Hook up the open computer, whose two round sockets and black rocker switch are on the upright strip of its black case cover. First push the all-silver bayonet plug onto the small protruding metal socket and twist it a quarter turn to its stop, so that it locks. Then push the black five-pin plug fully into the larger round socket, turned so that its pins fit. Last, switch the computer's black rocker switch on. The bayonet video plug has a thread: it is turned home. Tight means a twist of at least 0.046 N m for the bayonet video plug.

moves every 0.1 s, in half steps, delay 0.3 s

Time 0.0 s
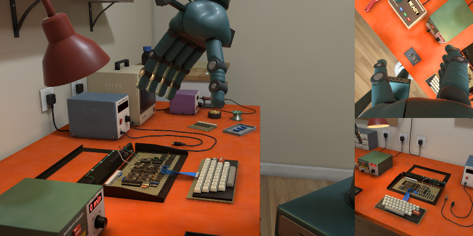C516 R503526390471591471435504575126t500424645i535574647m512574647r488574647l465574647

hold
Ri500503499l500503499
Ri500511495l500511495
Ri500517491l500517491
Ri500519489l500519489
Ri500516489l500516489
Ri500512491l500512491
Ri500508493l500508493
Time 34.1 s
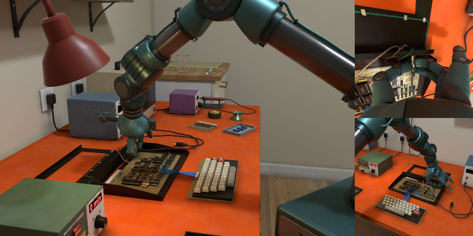C516 R464600514496594534511466593007t500486628i535587641m512511631r488511630l465587641

R500502500474506506500
R500502500475506505500i500501499m500482489l500502499
R500502500484504503500
R499504498493502501500
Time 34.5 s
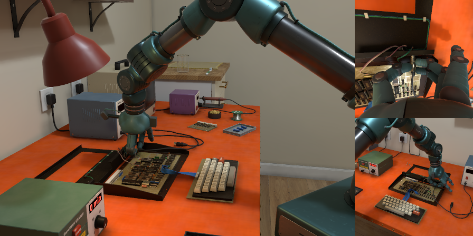C516 R464600514495598519516482597007t500486629i535584643m512511631r488510630l465587641

Rt500521484i500498501m500483490r500484491
hold
R499504498498502501500
hold
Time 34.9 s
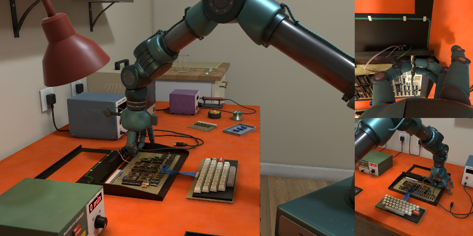C516 R464600514493599508518493598007t500485630i535585642m512510631r488510630l465588641

hold
R500500500500500500500t500521483i500498501
hold
hold
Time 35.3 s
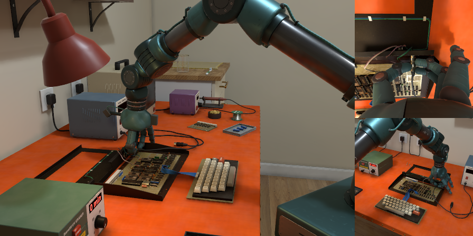C516 R464600514493599508519494598007t500485630i535583643m512510631r488510630l465589640

hold
Rt500518486m500486492r500486493
Rt500508494m500494497r500494497
Rt500499500m500499500r500499500
Rm500501500r500501500
Rt500499500
Rt500499500m500502500r500501500
Rt500497500m500503500r500502500
Rt500494500i500505497m500506500r500506500l500503498
Rt500495499i500512492r500507500l500507495
Rt500498499i500516489m500503500r500504501
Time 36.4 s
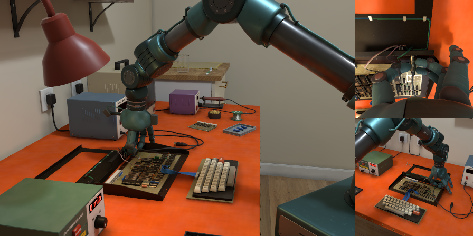C516 R464600514493599508519494598010t500484630i535581644m512511631r488512630l465589640

Rt500500499i500513491r500500501l500505496
Rt500501499i500509493r500499500l500505496
Ri500506495
Rt500501500i500505496l500504496
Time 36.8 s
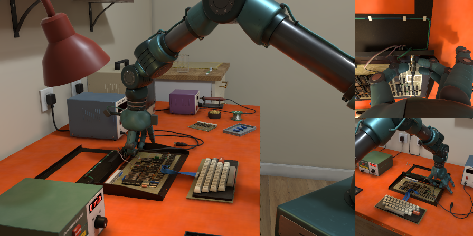C516 R464600514493599508519494598019t500480629i535594636m512516631r488518631l465594636

Rl500504497
Rl500504497
R500498500
R500494500l500504496
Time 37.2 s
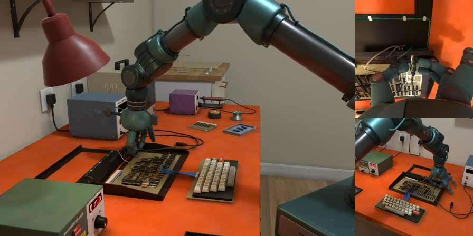C516 R464600514493599508519494598018t500480628i535602629m512516631r488517630l465597634

R499488498l500503497
R499478498
R500474500
R500484500
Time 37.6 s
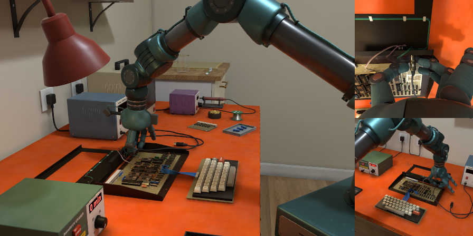C516 R464600514493599508519494598018t500481628i535603629m512516631r488517630l465601631

hold
hold
hold
R520478512505498506500t500497500m500503500r500503500
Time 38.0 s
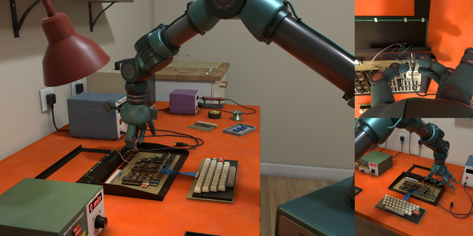C516 R464596514493599508519494598018t500481628i535603629m512516631r488517630l465602629

R543458527512498511500t500496500m500505500r500504500
R565460540518496516500r500504500
R575484546521494519500
R580498548518496519500
R581506550514496514500
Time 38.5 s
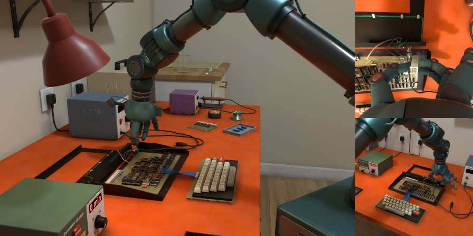C516 R468592516489599511518491598021t500479628i535603629m512519631r488519630l465602629

R578516549509498508500
R575522549
R566524544
R554522536
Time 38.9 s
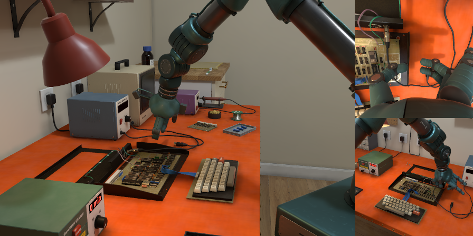C516 R484590526476594524517480597026t500477628i535603629m512521631r488521630l465602629

R542518528
R531512521
R516504510
hold
